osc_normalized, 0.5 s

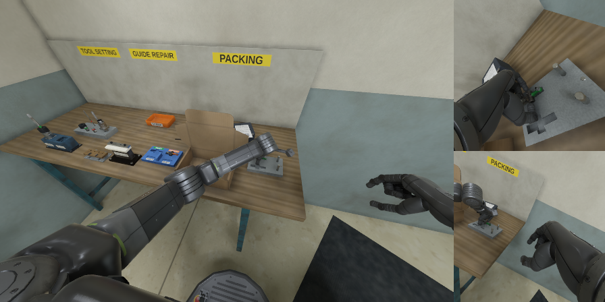R 382 -306 201, 36 34 -87, 91 8 41, 19, tips 15 23 125, 15 70 126, 6 44 74, -10 40 66, -21 39 60. L 626 -2 15, 4 14 -99, -100 0 -4, 18, tips 16 -24 106, 17 -70 108, 6 -43 74, -10 -41 66, -22 -39 60. Base. Head 14 42. Camera 85 17 561, 70 18 -69, 24 -97 -1

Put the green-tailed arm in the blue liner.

[0.000, 0.000, 0.000, 0.000, 0.000, 0.000, 0.61, 0.000, 0.000, 0.000, 0.000, 0.000, 0.000, 0.000, 0.000, 0.000, 0.000, 0.000, 0.000, 0.000, 0.000, 0.000, -0.005, -0.002, -0.006, 0.000, 0.000, 0.000, 0.78, 0.005, -0.024, -0.002, 0.008, 0.041, -0.003, 0.000, 0.000, 0.000, 0.000, 0.000, 0.000, 0.000, 0.000, 0.000, 0.000, 0.000, 0.000, 0.000, 0.000]
